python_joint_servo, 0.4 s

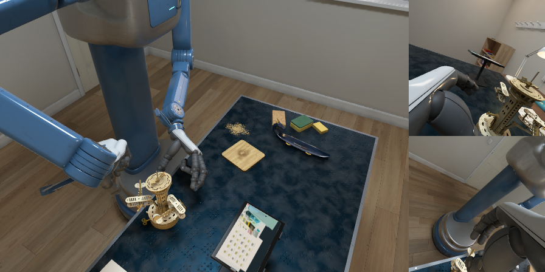R joints 19 92 -47 101 122 -87 -142, 380 -583 253, 3 17 -99, -77 63 8, 38, tips 21 37 176, 34 96 178, 9 96 177, -15 57 94, -31 55 85. L joints 2 -3 -63 89 -43 -31 114, 458 -392 108, 14 -86 -50, -99 -12 -8, 130, tips 21 9 177, 34 -142 178, 9 -142 178, -14 -57 94, -30 -55 85. Torso joints 546. Camera 895 -916 932, -38 63 -67, 86 51 -1
right.servo_j([0.338, 1.606, -0.816, 1.771, 2.132, -1.525, -2.475])
right.gripper.move(0.038)
right.move_thumb(0.021, 0.037, 0.176)
right.move_index(0.034, 0.096, 0.178)
right.move_middle(0.009, 0.096, 0.177)
right.move_ring(-0.015, 0.057, 0.094)
right.move_little(-0.031, 0.055, 0.085)
left.servo_j([0.028, -0.046, -1.092, 1.548, -0.749, -0.535, 1.991])
left.gripper.move(0.130)
left.move_thumb(0.021, 0.009, 0.177)
left.move_index(0.034, -0.142, 0.178)
left.move_middle(0.009, -0.142, 0.178)
left.move_ring(-0.014, -0.057, 0.094)
left.move_little(-0.030, -0.055, 0.085)
torso.move(0.546)

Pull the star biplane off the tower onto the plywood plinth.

right.servo_j([0.369, 1.617, -0.836, 1.780, 2.140, -1.533, -2.469])
right.move_index(0.034, 0.097, 0.178)
right.move_little(-0.030, 0.056, 0.085)
left.servo_j([0.035, -0.041, -1.100, 1.570, -0.726, -0.556, 1.976])
left.move_thumb(0.022, 0.010, 0.177)
left.move_index(0.033, -0.142, 0.178)
left.move_ring(-0.015, -0.057, 0.094)
left.move_little(-0.029, -0.055, 0.085)
torso.move(0.505)
